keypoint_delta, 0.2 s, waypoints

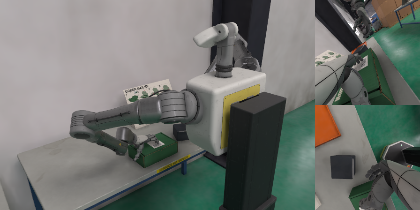R 159 747 1500, -82 45 34, 42 89 -18, 64, tips 12 11 134, 25 91 136, 7 90 135, -12 91 132. L -89 866 1344, 14 98 15, -66 21 -72, 104, tips 6 38 116, 25 -142 112, 7 -143 112, -12 -144 108. Base. Camera 1726, -1 39 92, 100 3 0

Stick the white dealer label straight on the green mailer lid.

R500500499498496502501504500t500500500i500500500m500500500r500500500 L506510491502501501500500502t500501499i500500500m500501500r500500500 B500500500
